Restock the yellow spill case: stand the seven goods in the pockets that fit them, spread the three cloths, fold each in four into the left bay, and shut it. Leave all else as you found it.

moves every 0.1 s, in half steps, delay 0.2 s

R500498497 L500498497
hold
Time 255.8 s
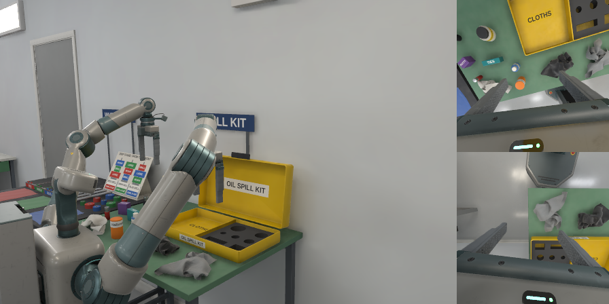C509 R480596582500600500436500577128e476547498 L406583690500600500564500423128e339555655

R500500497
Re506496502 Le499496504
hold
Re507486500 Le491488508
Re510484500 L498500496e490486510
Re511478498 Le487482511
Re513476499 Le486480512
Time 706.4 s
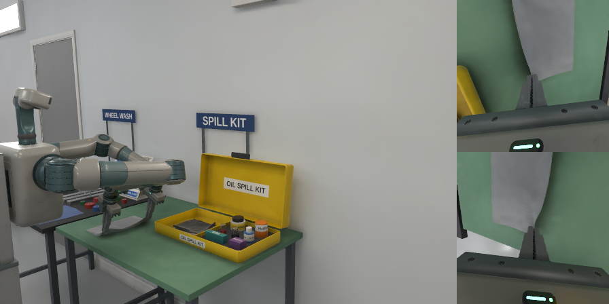C509 R349667687472593525569537438002e441583635 L392667735472593525431463562002e335568735

L510510490
R502506494
L500500497
hold
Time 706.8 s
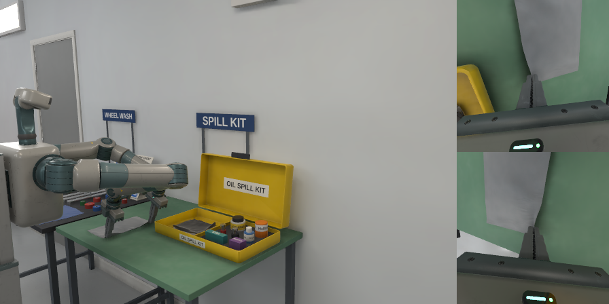C509 R353671683472593525569537438002e444586630 L395671731472593525431462562002e339572732

R498498499
hold
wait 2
R496498502 L497498500
hold
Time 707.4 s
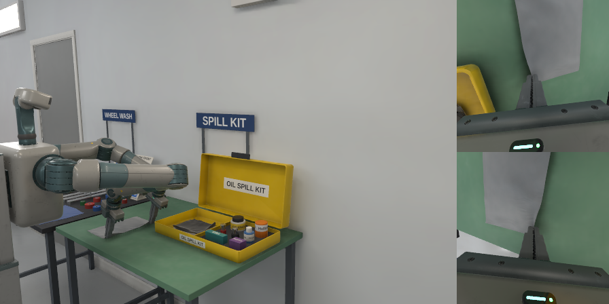C509 R353672683472593525569537438002e444586630 L396672731472593525431463562002e339572732

hold
L496498499
hold
hold
hold
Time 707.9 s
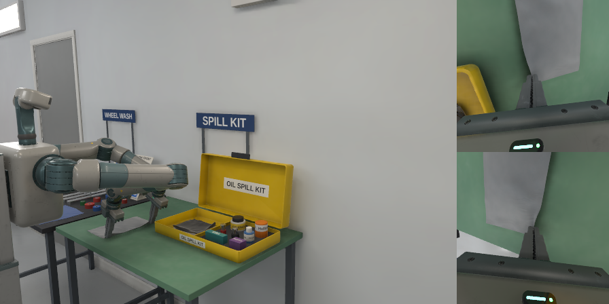C509 R353672684472593525569537438002e444586630 L396672731472593525431463562002e339572732

R498498499500500500516 L497498500500500500516
hold
hold
hold
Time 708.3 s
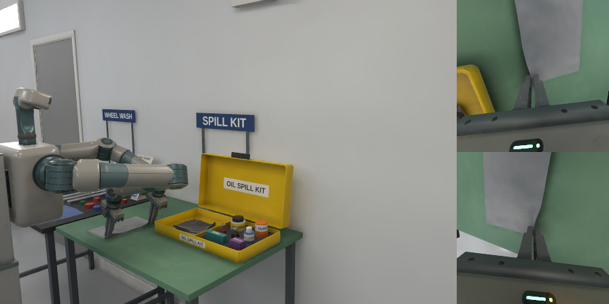C509 R353672684472593525569537438018e444586630 L395672731472593525431463562018e339572732

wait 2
R501492496 L501490496
R505484494 L506482492
R509470487 L512468487
R515462483e515466479 L516460485
R517458483501498498500e517460477 L512456487500498500500
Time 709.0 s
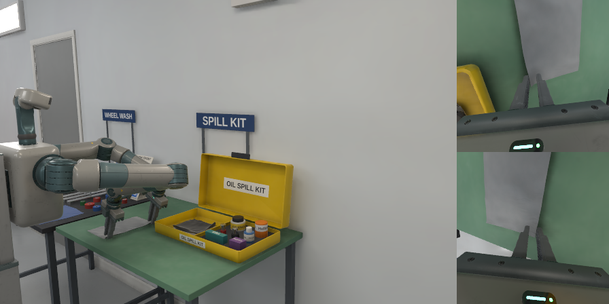C509 R353671683472593525569537438018e444585629 L396671731472593525431463562018e339571732

R516458485501494498500e515456479 L504456491498494499500
R512464491501486496500e507454490 L485462504497486498500e483476513
R510468500500480493500 L464468516494478495500
R508470506501472488500 L447470528493470492500
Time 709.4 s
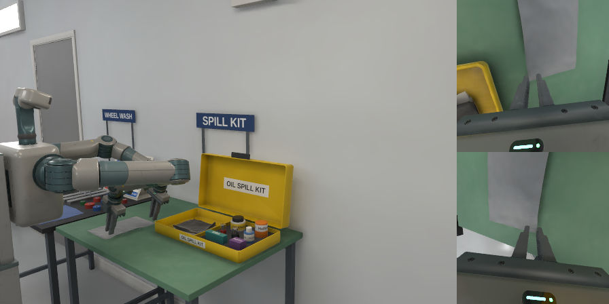C509 R356664681472593525570537439018e447579626 L398664729472593525430463561018e340568730

R508472509502466487500 L436472533490464493500
R508472509502464487500 L431470536489462492500
R508470509502464487500 L431470536489462492500e420482558
R508470509501464486500 L431468536489462492500e417482556
